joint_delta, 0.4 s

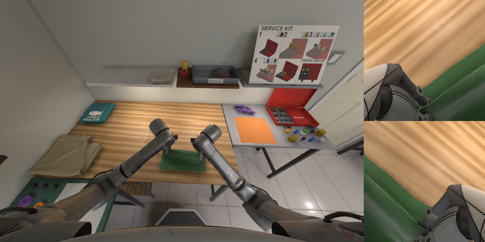R joints 13 13 -34 111 16 -106 45, 462 -115 40, -50 5 -87, 87 -2 -50, 1, tips 16 35 136, 26 52 135, 3 53 134, -11 51 131. L joints 22 18 -42 106 25 -101 45, 492 89 40, -50 4 -87, -86 14 50, 0, tips 16 -37 135, 26 -53 135, 3 -53 134, -11 -51 131. Torso joints 820. Base. Head 0 48. Camera 133 0 737, 67 0 -75, 0 -100 0

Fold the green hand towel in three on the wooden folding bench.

R509501504481503510495499t507550473i491476487m502489493r500501500 L508499502481502510495500t507453474i491526486m502510494r500499500 B500500500
